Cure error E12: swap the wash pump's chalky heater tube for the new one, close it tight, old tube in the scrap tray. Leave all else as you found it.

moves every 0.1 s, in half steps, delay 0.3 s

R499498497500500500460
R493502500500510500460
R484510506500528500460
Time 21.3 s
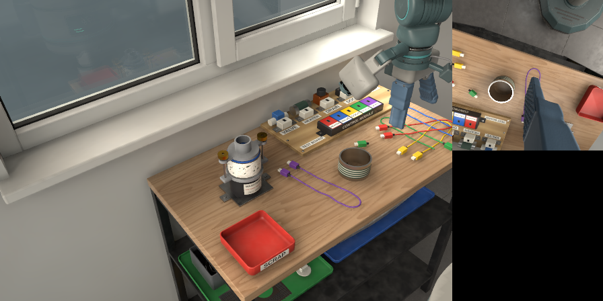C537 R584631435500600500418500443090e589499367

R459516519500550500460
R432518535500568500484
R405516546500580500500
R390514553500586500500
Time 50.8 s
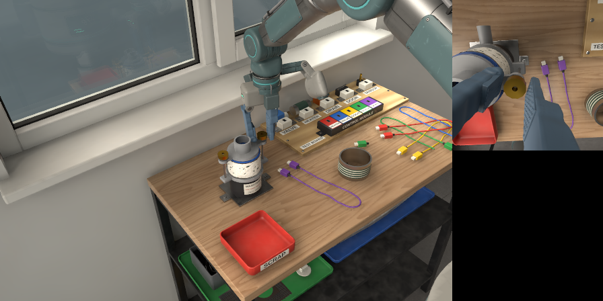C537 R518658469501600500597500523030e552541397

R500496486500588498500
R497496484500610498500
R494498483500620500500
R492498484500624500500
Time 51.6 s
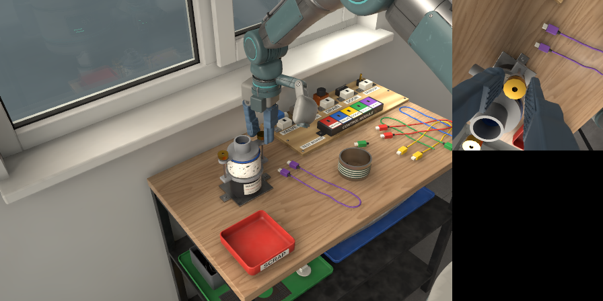C537 R516659466500600500562500422030e551539395

R486498500500622500500
R486498503500622500500
R487498506500624500500
R489498509500624500500
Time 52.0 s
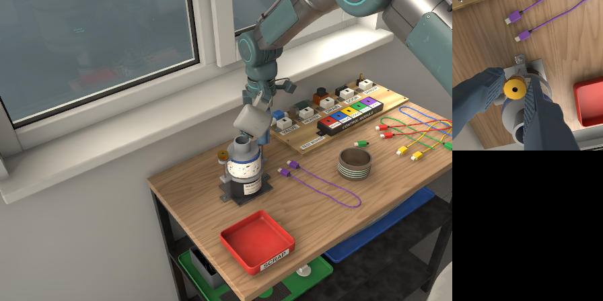C537 R513658465500600500480500402030e550539395

R493498510500624500500
R494496513500624500500
R499498513500624500500
R502498514502622500500
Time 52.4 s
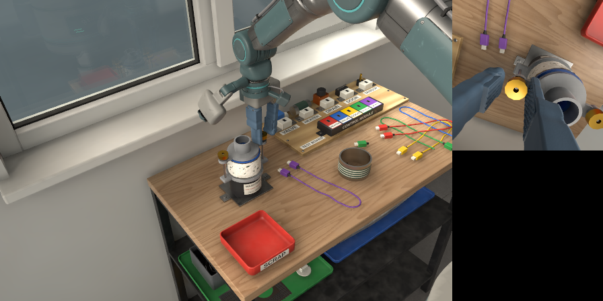C537 R511658467500600500412500453030e548542396

R507496514502622500500
R510496512502624499500
R513498507500624500500
R514498507500624500500
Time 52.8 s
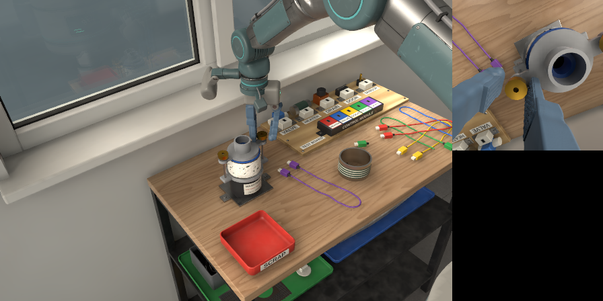C537 R510658470500600500407500538030e549545398

R515496503501622498500
R515496500501622498500
R515498495500624498500
R516498494500620498500
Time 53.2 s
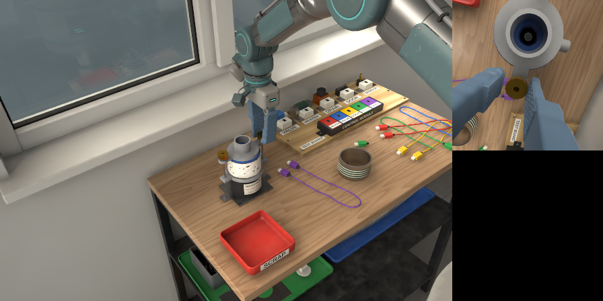C537 R513658472499600500471500596030e550545398

R513496493500602498500
R507496492500576500500
R504498492500542500500
R502498496500516500469
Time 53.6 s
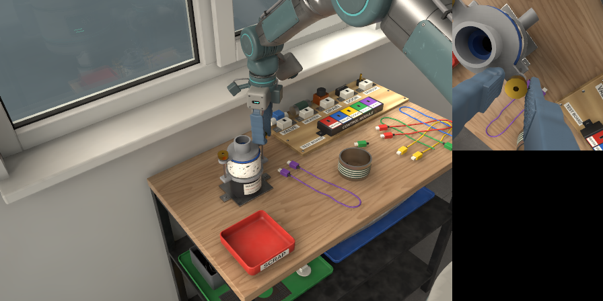C537 R516659472500600500553500585030e552543398

hold
hold
hold
hold
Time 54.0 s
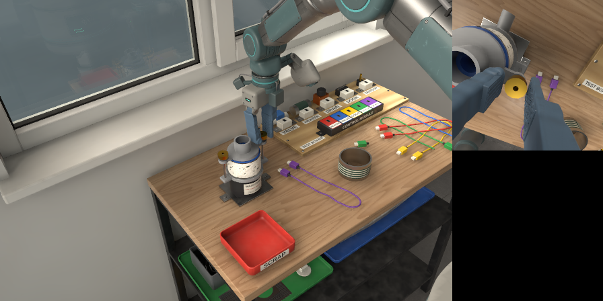C537 R517658471500600500574500567028e552543398

hold
R500496500500474500500
R496496502499444501500
R493496501499414501500
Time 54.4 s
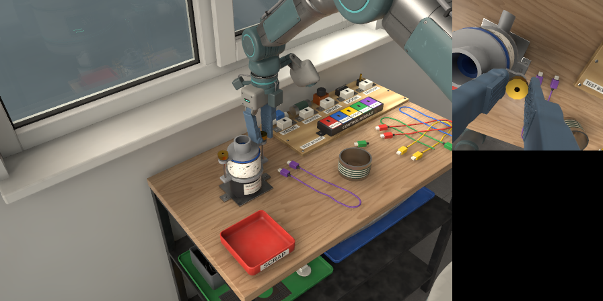C537 R516659471500600500574500568025e552543398

R491496502500394500500
R488496499501384502500
R489496497499382502500
R490496495500382502500
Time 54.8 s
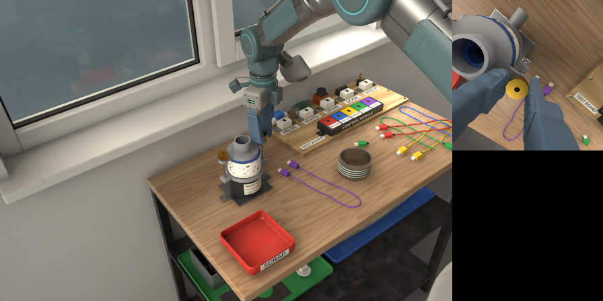C537 R515659472500600500538500593025e551544398

R489496490500380502500
R491496488499380502500
R494496487499382502500
R496496485499382501500
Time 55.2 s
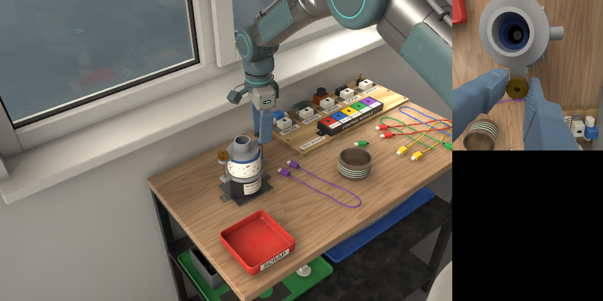C537 R513658472500600501457500590025e550544398

R499496484498382501500
R501496482498382501500
R503496483498382500500
R507496484498382500500
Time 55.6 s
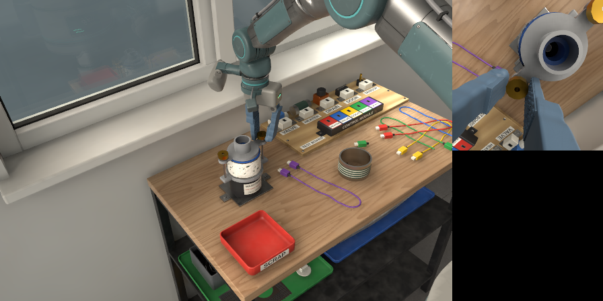C537 R511658470500600501404500527025e549543397

R510496486498382501500
R511496487497382501500
R513496490500382500500
R515496493500382500500
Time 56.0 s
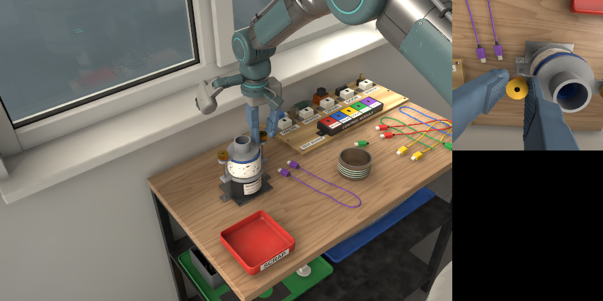C537 R511658467500600501415500447025e549541396

R515496494500382500500
R516494498500382500500
R516494501500382500500
R514494504500382498500
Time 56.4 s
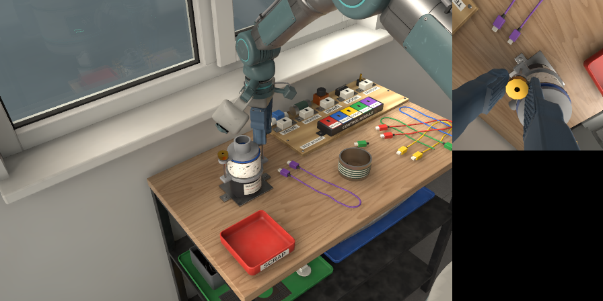C537 R513658465499600500483500401025e550539395

R513494505501386498500
R508496505500404500500
R507496504500428500500
R504496502502460499500
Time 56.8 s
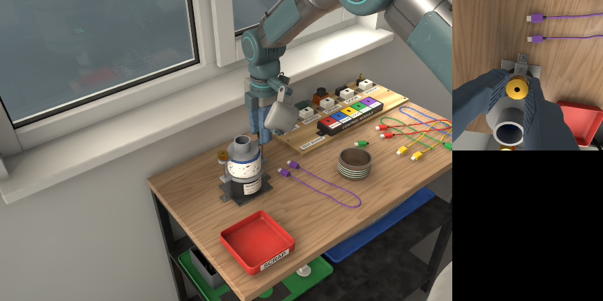C537 R516658466500600500562500422025e552539396

R502496499502484499500
hold
hold
R501488497
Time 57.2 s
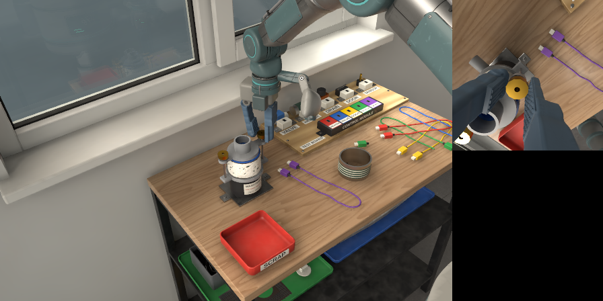C537 R517658467500600500590500456025e552539396

R501478497500502500500
R504468498500510500500
R512470501500524500500
R535486506500552500500
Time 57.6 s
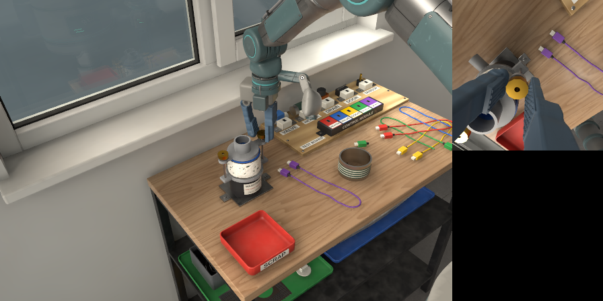C537 R517657467500600500590500456025e552538396

R562512510500578500500
R589540516500598500500
R604560520500608500500
R607578520500608500500
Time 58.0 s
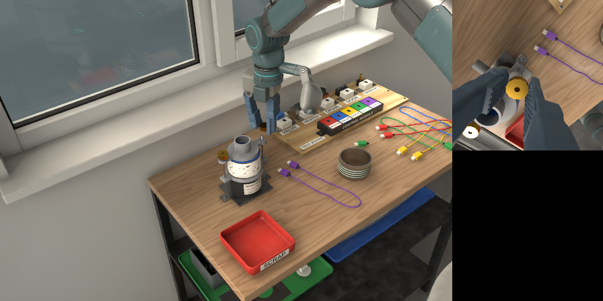C537 R521653468500600500576500435025e556536396

R600588519500602500500
R585596514500592498500
R566598511502580498500
R539586506502558498500
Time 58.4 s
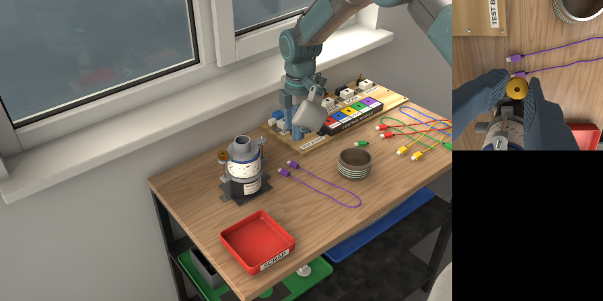C537 R542667472499600499511500401025e565543403

R520568503502538499500
R506544500502518499500
R501530497
R499516498
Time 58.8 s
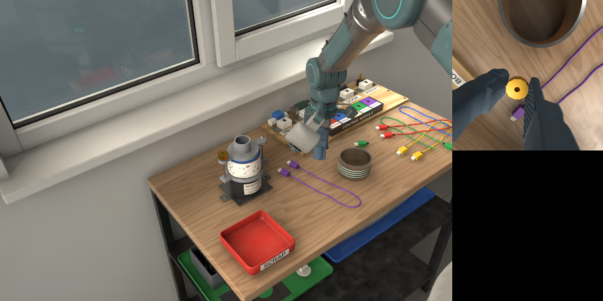C537 R554686475500600499461499408025e569555410

R498510496
hold
R499498498500502500510
hold
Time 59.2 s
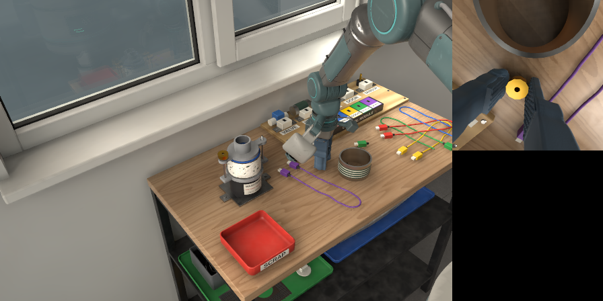C537 R554693475500600500456500410025e569559411

R501498497500500500500
hold
hold
hold
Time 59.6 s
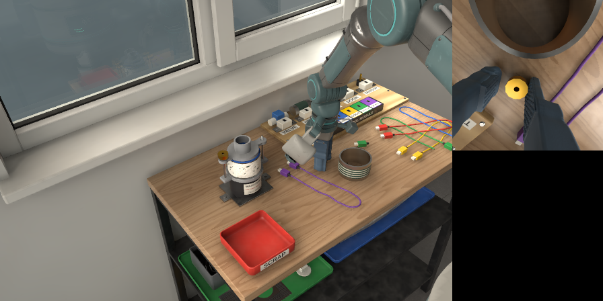C537 R554693475500600500456500410035e569559411

R499490494
R497480490
R496462493500504500500
R496444496500512500500
R484416495500536500500
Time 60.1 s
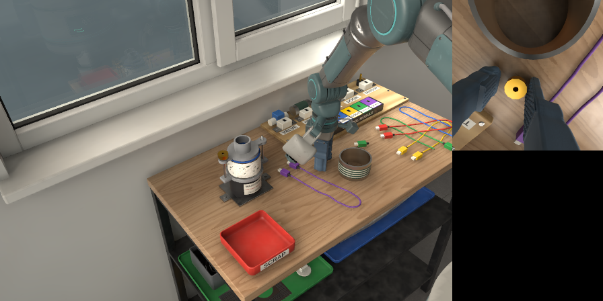C537 R554691474500600500456500410035e569557410

R469396489500562500500
R445390481500588500500
R427396476499606498500
R411412472498616499500
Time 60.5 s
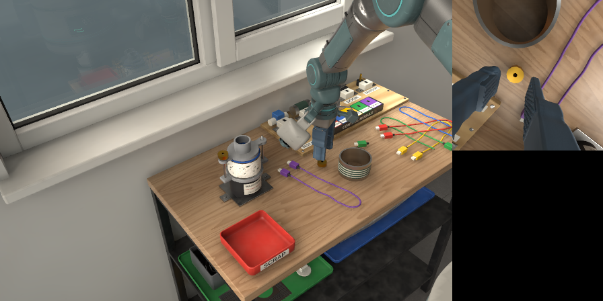C537 R551676473500600500436500423035e568546406

R404426472500618500500
R400440470500618500500
R398448467500618500500
R397458466500618500500
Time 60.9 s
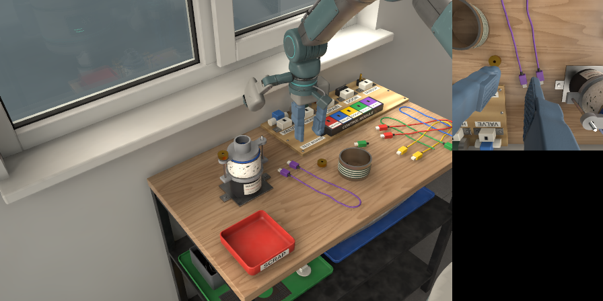C537 R534658469500600500400500491035e561535397

R398464467500618500500
R401472471500618500500
R405480471500618500500
R412490472500618500500
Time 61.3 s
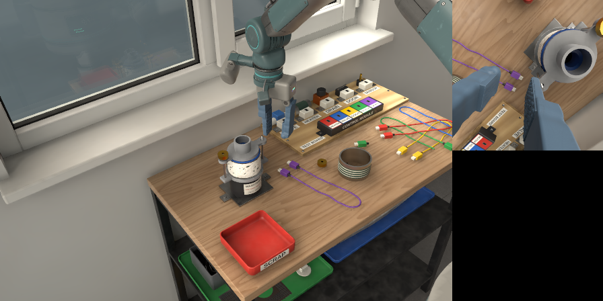C537 R513649462500600500427500568035e551533391

R421500475500614500500
R445508481500594500500
R468514488500570500500
R489510494500540500500
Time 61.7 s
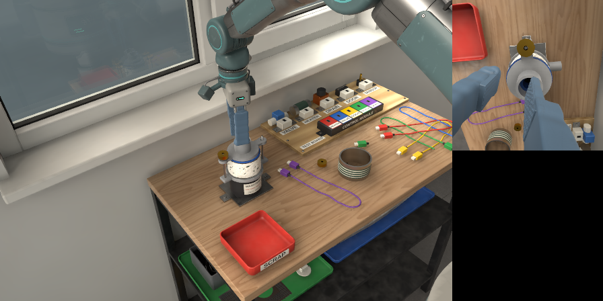C537 R495647457500600500501500600035e542536388

hold
hold
hold
hold
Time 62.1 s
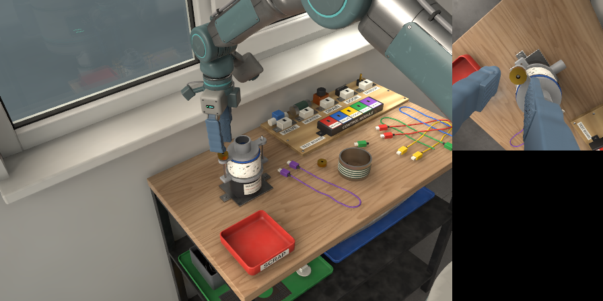C537 R490650456500600500534500594035e539539388

R501508502508490499500
R499520503516482497500
R498530501516484497500
R500530500510490499500
R502526499
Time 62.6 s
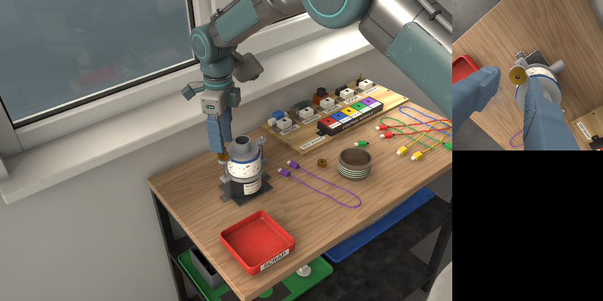C537 R490651456501600503530497595035e538539387

R501520497502498499500
R500512494
R500506492
hold
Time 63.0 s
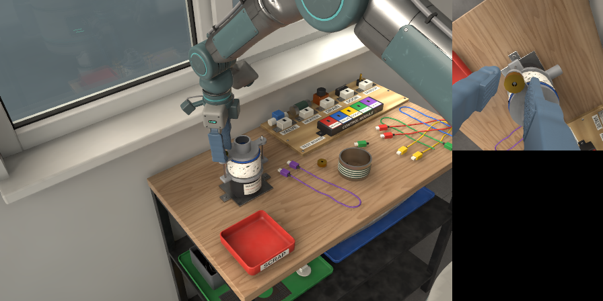C537 R490657457502600509523491597035e537540387

hold
hold
R501498497500500500464
hold
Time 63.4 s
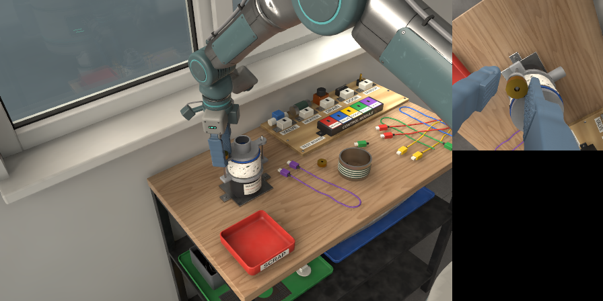C537 R489659456502600510523490597035e536540387

hold
hold
hold
hold
hold
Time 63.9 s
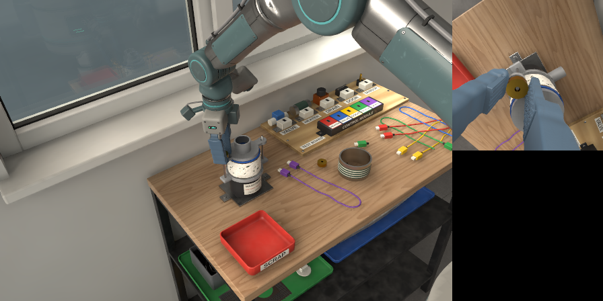C537 R489659456502600510523490597025e536540387

hold
R500498500498474501500
R496498499498442501500
R491496498500408502500
R488496497502388502500
R488496493502378502500
